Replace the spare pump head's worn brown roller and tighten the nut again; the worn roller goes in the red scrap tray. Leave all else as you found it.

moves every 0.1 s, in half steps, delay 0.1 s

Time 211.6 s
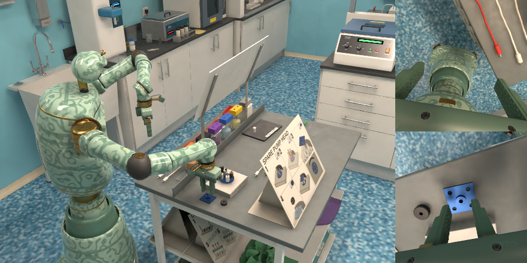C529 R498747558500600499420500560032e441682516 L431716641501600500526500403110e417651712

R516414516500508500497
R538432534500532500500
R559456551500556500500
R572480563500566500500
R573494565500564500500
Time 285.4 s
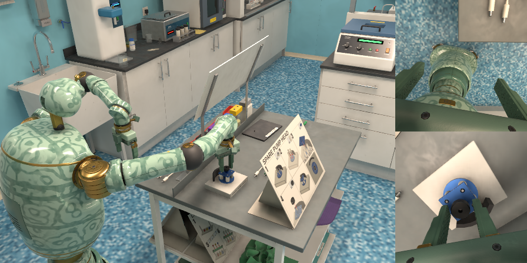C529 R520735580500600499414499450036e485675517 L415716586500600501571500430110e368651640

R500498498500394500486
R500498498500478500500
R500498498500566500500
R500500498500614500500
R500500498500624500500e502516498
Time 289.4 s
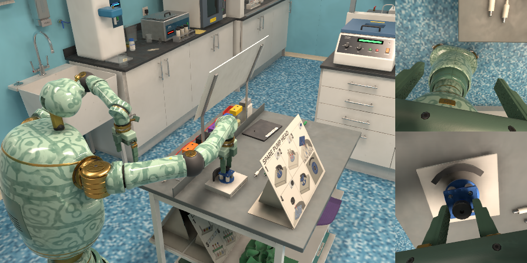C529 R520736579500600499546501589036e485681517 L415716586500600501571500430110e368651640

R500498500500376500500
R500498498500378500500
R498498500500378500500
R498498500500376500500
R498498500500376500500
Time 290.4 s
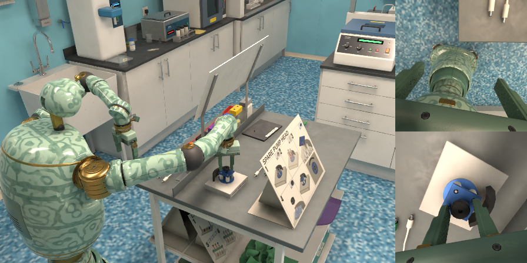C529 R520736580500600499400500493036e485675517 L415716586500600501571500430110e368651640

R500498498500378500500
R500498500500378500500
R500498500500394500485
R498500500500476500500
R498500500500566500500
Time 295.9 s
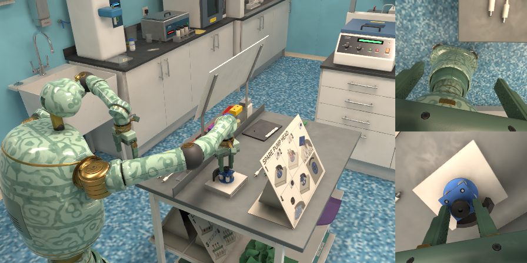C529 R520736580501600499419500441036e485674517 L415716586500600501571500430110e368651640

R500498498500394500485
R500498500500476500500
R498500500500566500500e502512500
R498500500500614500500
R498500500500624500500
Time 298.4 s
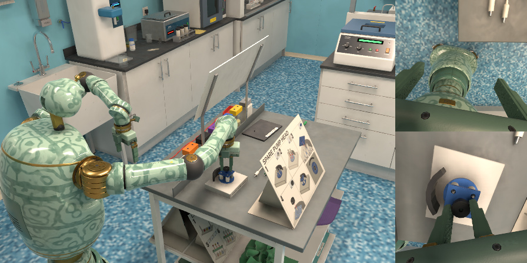C529 R520736579500600499596499473026e485686517 L415716586500600501571500430110e368651640

R498500500500572500500
R498500500500528502500
hold
hold
R498500500502450500510
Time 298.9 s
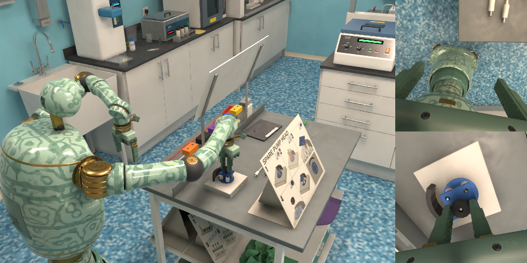C529 R520736579500600499567499426026e484688518 L415716586500600501571500430110e368651640

R498500500502402500500
R500498500500382500500
R500498500500380500500
R498498500500380500500
R498498500500380500500
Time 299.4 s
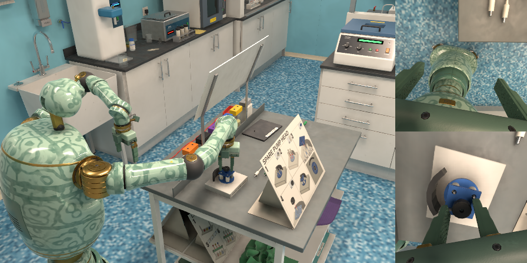C529 R520736580500600499600500494036e485685517 L415716586500600501571500430110e368651640

R500498500500380500500
R500498500500380500500
R498498500500378500500
R498498500500378500500
R498498498500380500500
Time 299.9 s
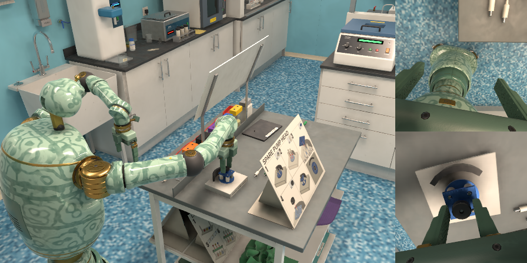C529 R520736580500600499550501587036e485681517 L415716586500600501571500430110e368651640

R500498500502380500500
R500498500502380500500
R500498500500380500500
R498498500500380500500
R498500500500380500500
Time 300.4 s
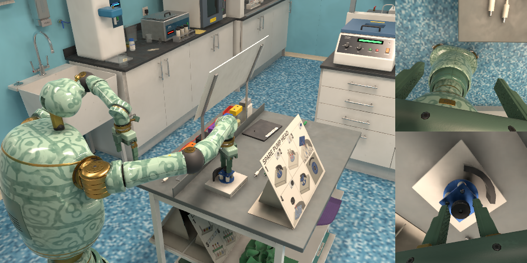C529 R520736580500600499446501584036e485678517 L415716586500600501571500430110e368651640

R500498498500378500500
R500498498500380500500
R500498500500380500500
R498498500500380500500
R498498500500380500500
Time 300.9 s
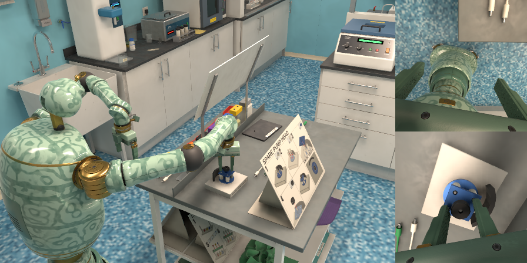C529 R520736580500600499400500490036e485676517 L415716586500600501571500430110e368651640

R500500500500380500500
R500500500500380500500
R498498500500382500500
R498498498500380500500
R498498498500388502500
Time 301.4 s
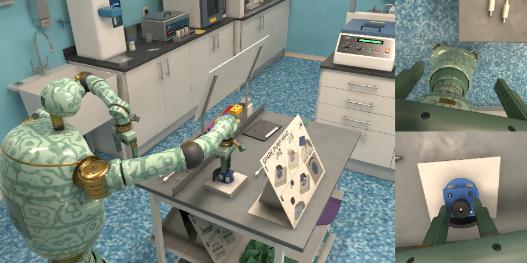C529 R520736580501600499463499407036e485673517 L415716586500600501571500430110e368651640

R500498500500428500500
R500498502500472500500
hold
hold
R498498498500502500463
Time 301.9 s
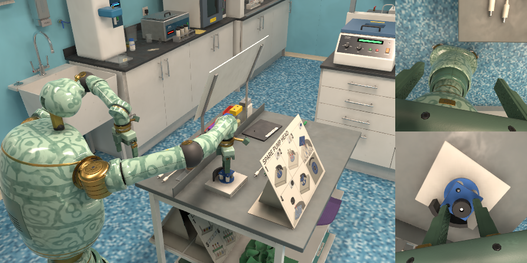C529 R520736580500600499516499401036e484673518 L415716586500600501571500430110e368651640

hold
hold
hold
R500498500500508500500
R500498500500544500500
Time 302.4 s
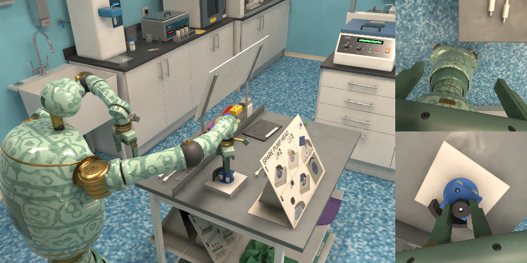C529 R520736579500600499515499401027e484673518 L415716586500600501571500430110e368651640

R500498500500584500500
R500498500500606500500
R500498500500610500500e501514496
R498498500500610500500
R498498498500610500500
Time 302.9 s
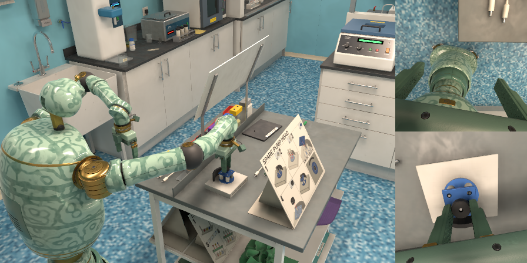C529 R520736580500600499440499420027e485674517 L415716586500600501571500430110e368651640

R498498498500610500500
R498498498500610500500
R498498498500610500500
R496500497500610500500
R496500497500610500500
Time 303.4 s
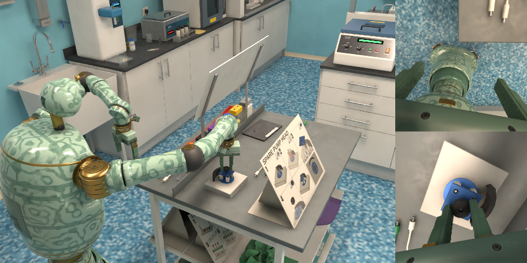C529 R520736580500600499400500498027e485676517 L415716586500600501571500430110e368651640

R496500497500608500500
R496500497500610500500
R496500497500610500500
R494500497500610500500
R494500497500610500500
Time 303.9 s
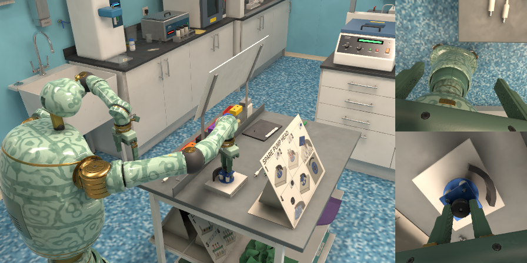C529 R520736580500600499453501588027e485679517 L415716586500600501571500430110e368651640

R494500499500610502500
R494500499500606502500
R494500499500586502500
R494500499500564502500
R494500499502554502500
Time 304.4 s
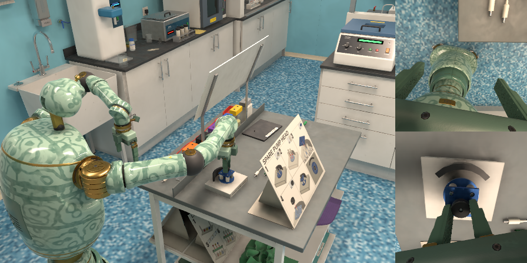C529 R520736579500600499539501592027e485681517 L415716586500600501571500430110e368651640

R494500499502552502500
R494500501500552500500
R494500501500552500500
R494500501500552500500
R496500501500550502500
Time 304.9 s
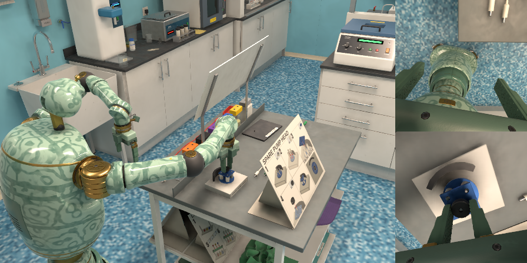C529 R520736579500600499577501564027e485682517 L415716586500600501571500430110e368651640

R496500501502540502500
R496500501502526500500
R498498500500492500500
hold
hold
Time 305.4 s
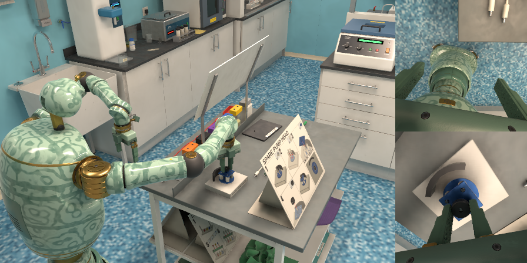C529 R520736579500600499587501550027e485683517 L415716586500600501571500430110e368651640

hold
hold
R498498500500498500524
hold
hold
hold
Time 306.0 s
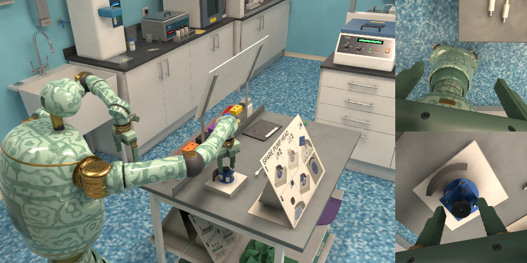C529 R520736579500600499586501551050e485682517 L415716586500600501571500430110e368651640

R500494500
R500482500
R500468500
R498454498
R497444493500502500540
R491434480500506500540
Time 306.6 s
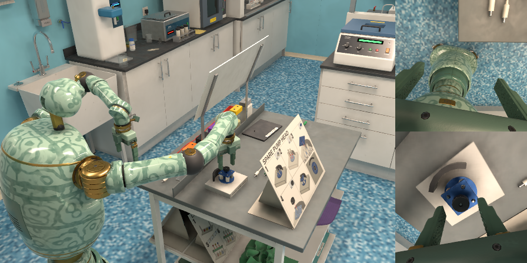C529 R520732580500600499586501551050e485679517 L415716586500600501571500430110e368651640

R483430463500512500539
R476434442500518500500
R472444431500522500500
R472452431498524500500
R474458440498520502500
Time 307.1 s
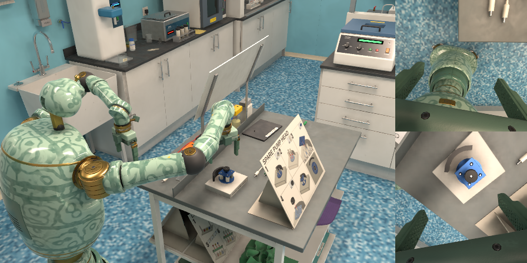C529 R516714569501600500592499540110e487671504 L415716586500600501571500430110e368651640

R480468455500516502500
R486480470500510502500
R492490485
hold
hold
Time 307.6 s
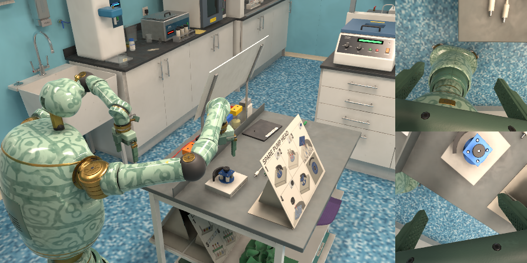C529 R512707559500600499596500529110e487669494 L415716586500600501571500430110e368651640

hold
hold
hold
hold
hold
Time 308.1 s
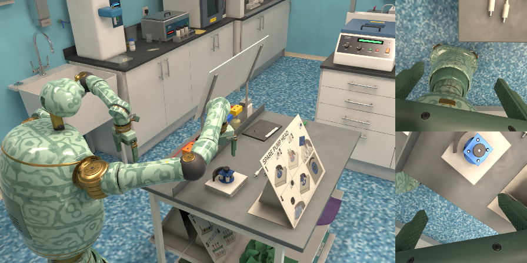C529 R511707559500600499596500529110e487669494 L415716586500600501571500430110e368651640

hold
hold
hold
hold
hold
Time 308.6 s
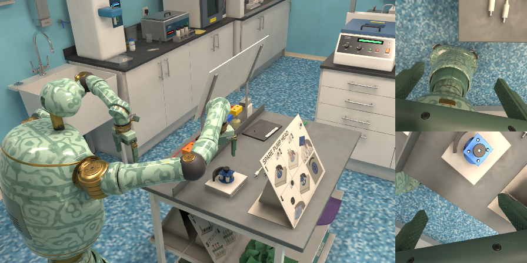C529 R511707559500600499596500529110e487669494 L415716586500600501571500430110e368651640

done
